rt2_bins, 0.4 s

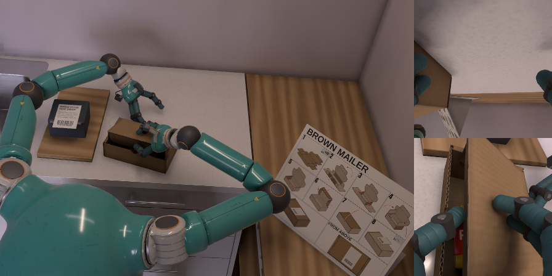R 458 16 1006, 26 78 -57, 89 4 46, 34, tips 0 -26 145, 12 18 145, -12 32 147. L 635 50 950, -3 -70 -71, 100 -5 0, 109, tips 0 64 146, 12 -62 147, -12 -62 146. Base. Camera -697 -504 2246, 70 18 -69, 34 -94 9

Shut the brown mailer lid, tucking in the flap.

0 119 130 134 116 193 114 153 128 121 128 128 136 128 128 135 128 128 128 128 128 128 128 33 128 128 128 128 128 128 128 128 128 128 128 128
